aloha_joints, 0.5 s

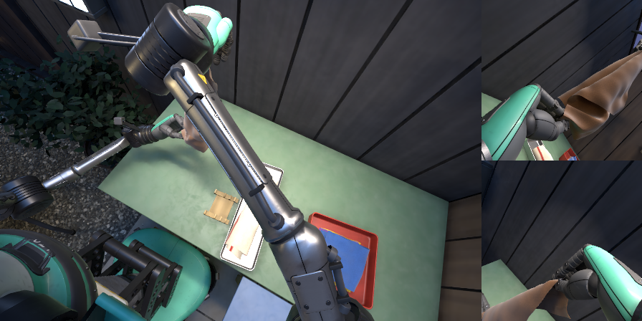R joints 125 52 -89 111 77 -63 49, 526 -96 1268, 33 13 -93, 89 30 36, 0, tips 16 42 125, 24 50 126, 3 48 126, -12 47 122, -27 49 109. L joints 20 14 -24 79 135 -47 -26, 505 -25 975, -19 -96 18, -95 14 -26, 0, tips 14 -41 124, 20 -51 126, 4 -48 125, -12 -47 122, -27 -49 109. Torso joints 286. Base. Camera 238 -305 1560, 41 15 -90, 45 -89 5
[0.351, 0.240, -0.423, 1.379, 2.356, -0.824, -0.454, 0.00, 0.014, -0.041, 0.124, 0.020, -0.051, 0.126, 0.004, -0.048, 0.125, -0.012, -0.047, 0.122, -0.027, -0.049, 0.109, 2.189, 0.906, -1.559, 1.937, 1.338, -1.105, 0.855, 0.00, 0.016, 0.042, 0.125, 0.024, 0.050, 0.126, 0.003, 0.048, 0.126, -0.012, 0.047, 0.122, -0.027, 0.049, 0.109, 0.286, 0.000, 0.000, 0.000]

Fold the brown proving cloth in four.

[0.449, 0.337, -0.382, 1.393, 2.303, -1.006, -0.557, 0.00, 0.018, -0.064, 0.115, 0.020, -0.038, 0.121, 0.005, -0.041, 0.122, -0.012, -0.047, 0.122, -0.028, -0.050, 0.109, 2.142, 1.013, -1.557, 1.985, 1.369, -1.056, 0.778, 0.00, 0.017, 0.066, 0.115, 0.020, 0.036, 0.120, 0.005, 0.041, 0.122, -0.012, 0.047, 0.122, -0.027, 0.049, 0.109, 0.286, 0.000, 0.000, 0.000]
